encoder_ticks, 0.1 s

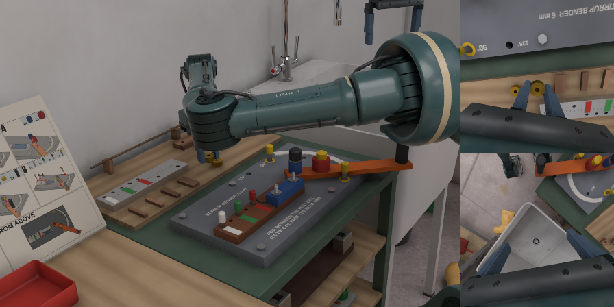R joints 116 8 -95 71 114 -97 63, 481 1 264, 0 0 -100, 0 100 0, 110. L joints 59 74 -58 88 83 -91 28, 441 479 46, 0 -2 -100, -29 96 -2, 27. Torso joints 362. Base. Camera -681 700 581, 88 -21 -42, -26 -97 -5
3365,2143,969,2854,3350,940,2765,110,2715,2890,1391,3048,2988,1010,2371,27,362,0,0,2048

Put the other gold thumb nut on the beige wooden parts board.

3366,2143,970,2854,3351,939,2765,110,2715,2848,1380,2979,2960,1032,2171,0,362,0,0,2048
